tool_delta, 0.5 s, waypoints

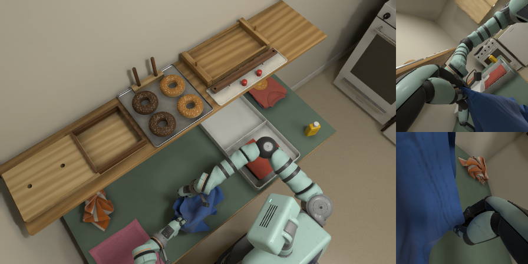R -62 1368 358, 6 100 5, -100 6 2, 0, tips 14 40 101, 19 48 106, 5 38 101. L -69 1222 213, 35 83 43, -54 56 -63, 0, tips 11 -47 102, 19 -49 106, 4 -30 100. Base. Camera 1473, -1 89 45, 100 1 0

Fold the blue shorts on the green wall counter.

R477460447490498515500t504524485i497475487m499496498 L492475476499492486500t507471480i497525487m500503498 B500500500
